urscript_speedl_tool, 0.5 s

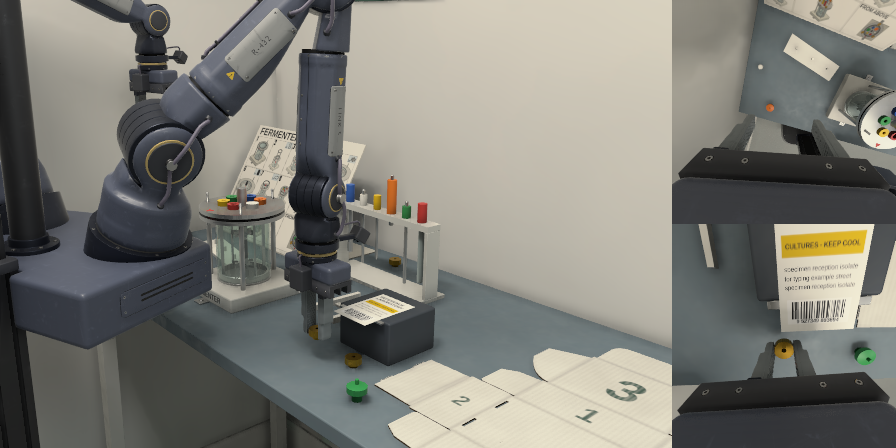R -29 475 1055, 0 100 1, 67 1 -74, 26. L -398 218 1569, 0 100 0, 80 0 -60, 82. Base. Camera 1290, 0 27 96, 100 0 0

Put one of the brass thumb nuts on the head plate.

speedl(in_tool([0.015, -0.092, -0.174, 0.00, 0.00, -0.69]), a=5) # right
rq_move(254) # right
speedl(in_tool([0.000, -0.001, 0.000, 0.00, 0.00, 0.00]), a=5) # left
rq_move(65) # left
set_base([0.000, 0.000, 0.000])
